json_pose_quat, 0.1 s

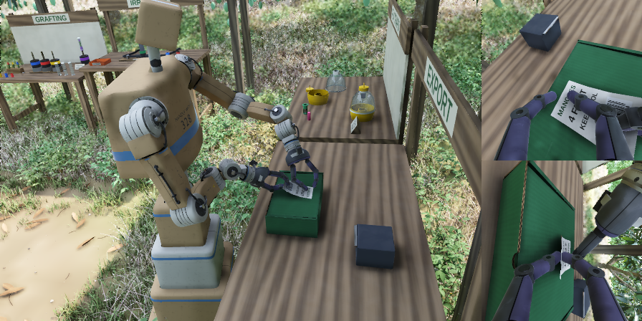R 425 -20 115, 83 28 -49, 53 -10 84, 0, tips 0 -7 146, 0 5 146. L 514 -29 110, 33 -63 -70, -93 -33 -15, 16, tips 0 17 146, 0 -16 147. Base. Camera 415 -1249 921, -10 87 -49, 99 7 -9
{"right": {"position": [0.425, -0.020, 0.115], "rotation": [0.238, 0.593, 0.627, 0.445], "gripper": 0.000, "thumb": [0.000, -0.007, 0.146], "index": [0.000, 0.005, 0.146]}, "left": {"position": [0.514, -0.029, 0.110], "rotation": [0.164, 0.737, -0.554, 0.350], "gripper": 0.016, "thumb": [0.000, 0.017, 0.146], "index": [0.000, -0.016, 0.147]}, "base": [0.000, 0.000, 0.000]}

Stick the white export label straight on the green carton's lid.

{"right": {"position": [0.425, -0.021, 0.113], "rotation": [0.230, 0.598, 0.628, 0.441], "thumb": [0.000, 0.002, 0.142], "index": [0.000, -0.006, 0.141]}, "left": {"position": [0.514, -0.032, 0.098], "rotation": [0.161, 0.735, -0.555, 0.354], "gripper": 0.017, "thumb": [0.000, 0.016, 0.147]}}
